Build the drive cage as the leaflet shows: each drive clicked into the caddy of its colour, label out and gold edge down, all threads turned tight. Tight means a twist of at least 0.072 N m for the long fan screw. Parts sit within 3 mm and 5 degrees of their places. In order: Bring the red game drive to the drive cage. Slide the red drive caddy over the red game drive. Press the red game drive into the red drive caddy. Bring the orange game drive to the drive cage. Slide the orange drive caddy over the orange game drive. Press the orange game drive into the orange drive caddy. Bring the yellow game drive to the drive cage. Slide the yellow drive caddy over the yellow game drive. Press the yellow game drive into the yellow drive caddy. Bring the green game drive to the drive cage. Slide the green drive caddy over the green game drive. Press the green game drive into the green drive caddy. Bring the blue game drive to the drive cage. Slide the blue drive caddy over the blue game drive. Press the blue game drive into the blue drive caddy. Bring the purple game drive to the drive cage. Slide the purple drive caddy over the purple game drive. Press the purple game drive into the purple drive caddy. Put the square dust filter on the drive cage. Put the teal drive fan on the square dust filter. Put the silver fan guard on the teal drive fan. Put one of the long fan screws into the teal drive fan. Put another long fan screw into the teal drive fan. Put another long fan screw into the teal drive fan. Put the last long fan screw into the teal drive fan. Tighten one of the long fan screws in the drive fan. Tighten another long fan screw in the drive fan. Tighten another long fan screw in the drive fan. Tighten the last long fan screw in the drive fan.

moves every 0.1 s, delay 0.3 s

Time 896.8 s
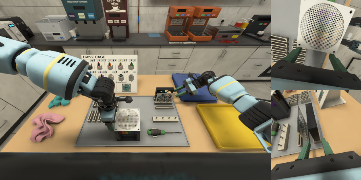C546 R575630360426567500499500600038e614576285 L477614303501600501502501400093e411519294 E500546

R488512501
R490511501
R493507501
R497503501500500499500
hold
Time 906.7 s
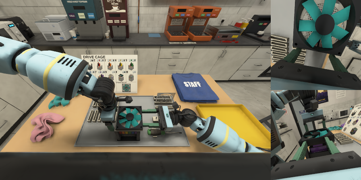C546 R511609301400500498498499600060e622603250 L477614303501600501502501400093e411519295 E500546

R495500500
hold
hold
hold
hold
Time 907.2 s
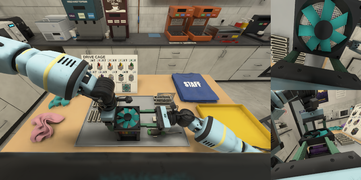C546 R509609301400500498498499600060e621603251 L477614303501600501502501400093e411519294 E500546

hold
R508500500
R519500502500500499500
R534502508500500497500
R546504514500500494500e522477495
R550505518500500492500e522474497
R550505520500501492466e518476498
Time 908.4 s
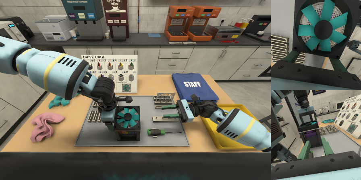C546 R545613313402518499499499600026e635587248 L477614304501600501502501400093e411519295 E500546

R545508522500500491500
R538510524500500491500
R530513528500500491500
R521518533500501490500
R512520536500501490500
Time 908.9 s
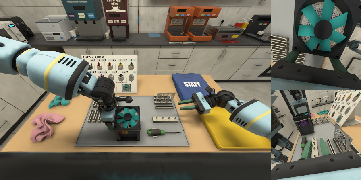C546 R572618327407536499499500600026e637582253 L477614304501600501502501400093e411519295 E500546

R504522536500500490500
R498522535500500491500
R496517527500501494500
R496511516500501496500
R498505507
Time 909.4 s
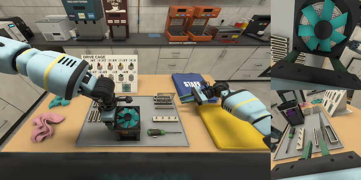C546 R577628344413550499499500600026e625584270 L477614304501600501502501400093e411519295 E500546

hold
R500500501
hold
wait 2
R496503500
R491506500
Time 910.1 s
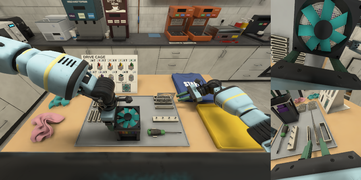C546 R576631349415553500500500600026e621584274 L477614304501600501502501400093e411519295 E500546

R487508501
R486509502500499499500
R488508501
R492504501
R497502500
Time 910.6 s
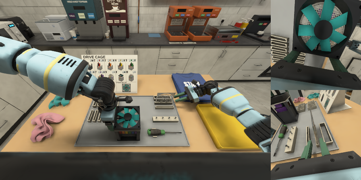C546 R570634349415553499499500600026e619586275 L477614304501600501502501400093e411519295 E500546

hold
R500500500500500500474
R500500500
hold
hold
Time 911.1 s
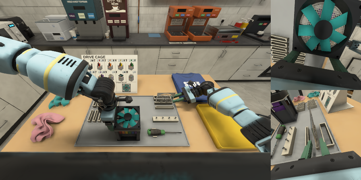C546 R568635349416554499499500600022e618587275 L477614304501600501502501400093e411519295 E500546

hold
hold
R501491500
R500479500
R500464500
R500454499500500501500
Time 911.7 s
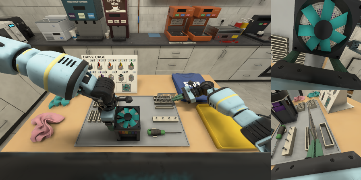C546 R568635349416554499499500600003e619586275 L477614304501600501502501400093e411519295 E500546

R499452497498500501500e515480498
R496457494495500501500
R492468489491500501500
R489479485487499500500
R486486482484499500500
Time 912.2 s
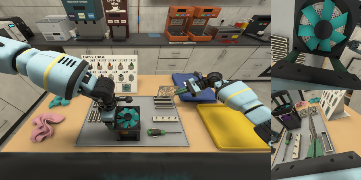C546 R567611348416553498499504600002e626577273 L477614303501600500502500400093e411519295 E500546

R484489480482500501500
R484490479482500501500
R484490479482500500500
R484490479482500500500
R484490479481499501500
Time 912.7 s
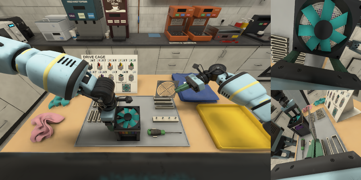C546 R560602338416550482499533594002e627575274 L477614303501600501502500400093e411519294 E500546

R484490479481499501500
R483489480482500500500
R484489480482500500500
R484489480482500501500
R484490480482500501500
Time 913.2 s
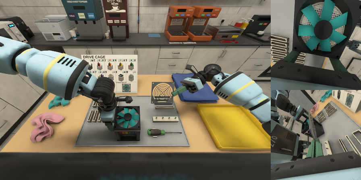C546 R551597327416542466499561579002e626575274 L477614303501600501502500400093e411519294 E500546

R483491480482500500500
R480495480482500500500
R477500480482500501500
R473505481481499501500
R470510481481500500500e490511503
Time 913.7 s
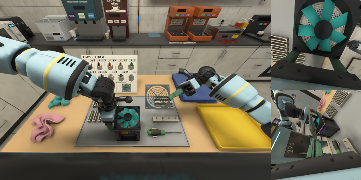C546 R542592316416529454500584554002e626577274 L477614303501600501502501400093e411519294 E500546

R467514481482500500500
R466516482483500500500
R468517483483500500500
R472514485485500500500
R480510489490500500500
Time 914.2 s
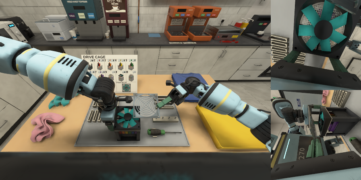C546 R525597305416511447500598521002e619585276 L477614304501600501502501400093e411519295 E500546

R488506493494500500500
R495502497
hold
hold
R500500500
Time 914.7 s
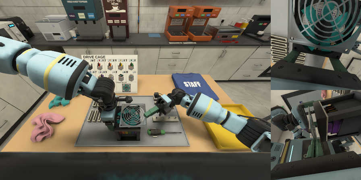C546 R514602299416500445501600500002e614590276 L477614304501600501502501400093e411519295 E500546

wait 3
R498504501500500501500
R495508501
R496508501499500501500
R498506501
R499504500
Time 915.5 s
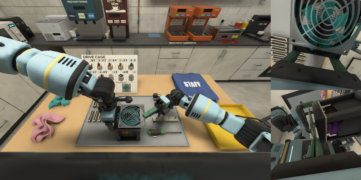C546 R512604299416500445500600500002e613592276 L477614304501600501502501400093e411519295 E500546

hold
hold
hold
hold
R500500500500500500512
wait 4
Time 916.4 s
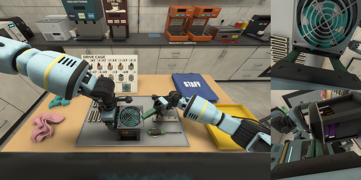C546 R512606299416499445499600500002e612593276 L477614304501600501502500400093e411519295 E500546

hold
R501500500500503500500
R502500501500508500500
R503500502500515500500
R505500503500523500500
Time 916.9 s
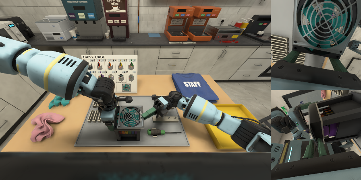C546 R512606299415499447499600500014e613593275 L477614304502600501502501400093e411519295 E500546

R507501503499527500500
R507501503499526500500
R506500503500520500500
R504500503500513500500
R502500502504508500540
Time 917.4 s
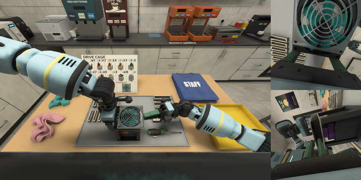C546 R514606301401499485499600499014e626593260 L477614304501600501502501400093e411519295 E500546

R501501500511503501540
R500500500523501501539
R500500500535500500500e497508495
R500500500543500500500
R500500500546500500500
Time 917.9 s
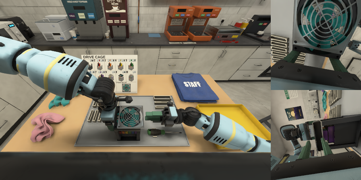C546 R515606301400499499499598519050e628594253 L477614304501600501502501400093e411519295 E500546

R500500500546501500500
R500500499546501500500
R500500500544500500500
R500500500539500500500e493509494
R500500500531500500500
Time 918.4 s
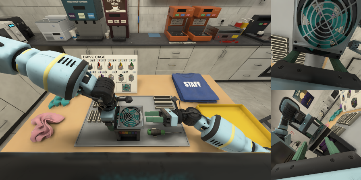C546 R515606301400499499499550587060e625601248 L477614303501600501502501400093e411519295 E500546

R500500500521500500500
R498501500511500500500
R494500500
R492499500
R492500500
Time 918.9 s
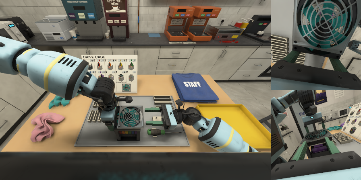C546 R515606301400500498498501600060e622605246 L477614304501600501502500400093e411519295 E500546

R494500499
hold
hold
hold
hold
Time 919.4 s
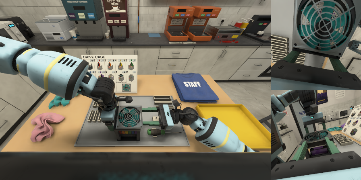C546 R512606301400500498498501600060e620606248 L477614304501600501502501400093e411519295 E500546

hold
R498500500
R496500500
R495500500
R495500500
R496500500
R496500500
hold
